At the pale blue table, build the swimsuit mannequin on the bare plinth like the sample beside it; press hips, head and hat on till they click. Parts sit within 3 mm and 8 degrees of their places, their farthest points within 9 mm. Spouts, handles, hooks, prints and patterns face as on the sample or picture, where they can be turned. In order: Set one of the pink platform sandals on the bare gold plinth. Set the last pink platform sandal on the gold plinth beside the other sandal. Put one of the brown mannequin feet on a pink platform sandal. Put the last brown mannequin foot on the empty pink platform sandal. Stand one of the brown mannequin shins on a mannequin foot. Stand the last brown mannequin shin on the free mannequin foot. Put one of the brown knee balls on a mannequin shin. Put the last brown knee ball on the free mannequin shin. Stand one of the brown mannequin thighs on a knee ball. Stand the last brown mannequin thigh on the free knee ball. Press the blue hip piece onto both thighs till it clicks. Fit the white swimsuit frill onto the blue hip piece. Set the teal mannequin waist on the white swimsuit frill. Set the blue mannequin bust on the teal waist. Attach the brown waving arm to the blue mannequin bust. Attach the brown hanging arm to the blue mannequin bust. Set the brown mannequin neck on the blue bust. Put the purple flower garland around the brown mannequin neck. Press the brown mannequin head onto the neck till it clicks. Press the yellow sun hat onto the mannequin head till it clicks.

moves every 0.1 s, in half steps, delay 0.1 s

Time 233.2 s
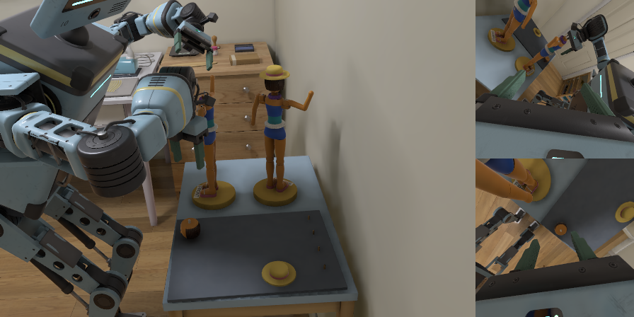C529 R464635481501600504582501443062e444586406 L463596581505544410428439467110e394586667

R490586463496506501500
R492586473
R495586481498504500500
R498576486e489530492
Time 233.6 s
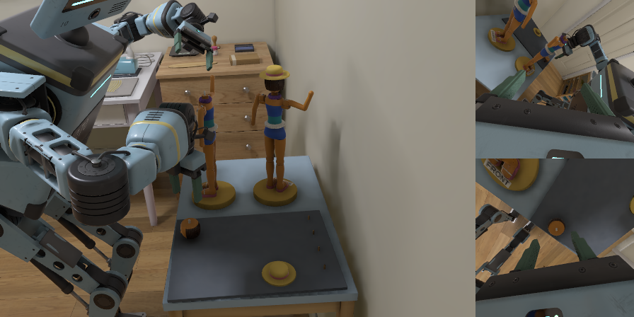C529 R462654474501600501580500440062e438596400 L463596581505544410428439467110e394586667

R499560492
R500538498
hold
R500502500
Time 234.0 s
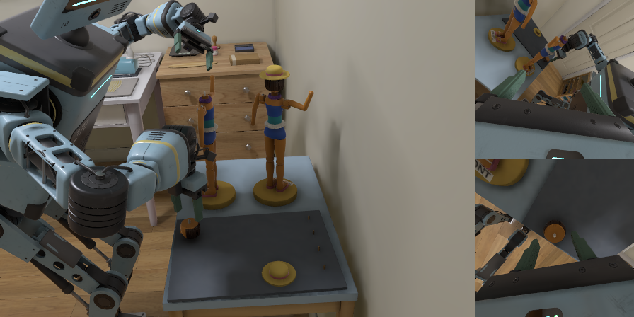C529 R461666473500600501580500440062e436601400 L463596581505544410428439467110e394586667

hold
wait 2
R500516500500502500500
R500534500500504500500
R498548500
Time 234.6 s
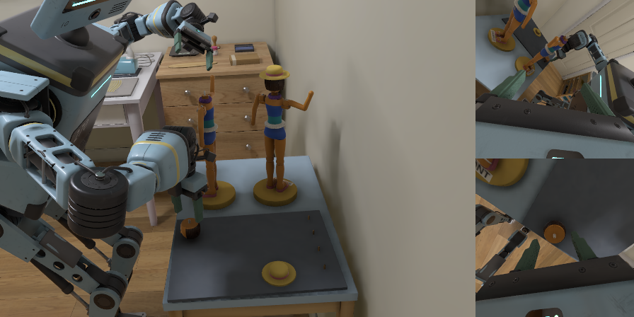C529 R461667473501600501579500439062e436602400 L463596581505544410428439467110e394586667

R500550500
R500538500
R500524500
hold
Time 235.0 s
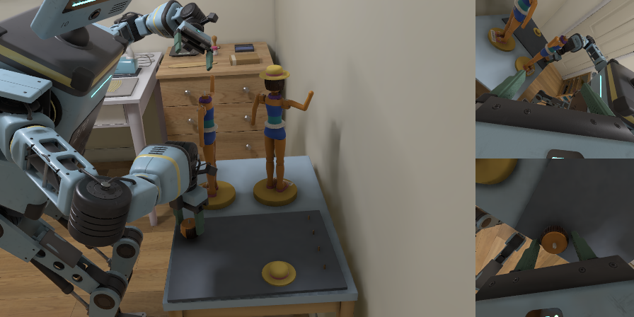C529 R461676472501600501579500438062e436607401 L463596581505544410428439467110e394586667

R500504500
hold
hold
R500500500500500500494
hold
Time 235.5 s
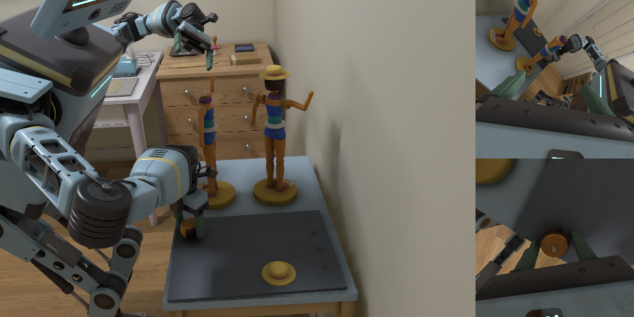C529 R461678472501600501579500438062e436608401 L463596581505544410428439467110e394586667

R500498500500500500494
R500498500500500500494
R500500500
R500500500500500500494
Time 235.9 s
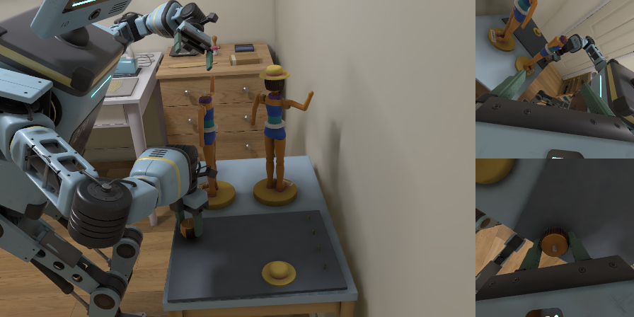C529 R461678472501600501579500438050e436608401 L463596581505544410428439467110e394586667

hold
R500500500500500500494
hold
R500500500500500500494
R500498500
R500480500
R500458500e506474499
